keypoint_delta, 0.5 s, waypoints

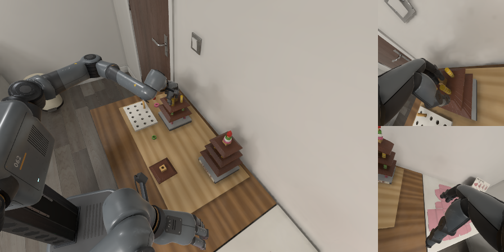R 6 570 104, 0 100 -1, 100 0 -6, 96, tips 17 -13 122, 29 106 123, 6 107 125, -18 107 121. L -51 663 727, 4 100 2, -34 3 -94, 40, tips 17 -19 124, 26 -75 125, 6 -75 124, -13 -40 66. Base. Camera 1664, 4 77 64, 100 -5 0

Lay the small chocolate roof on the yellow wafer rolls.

L499479495498499497504499504t500500500i500500500m500500500r500500500 B500500500
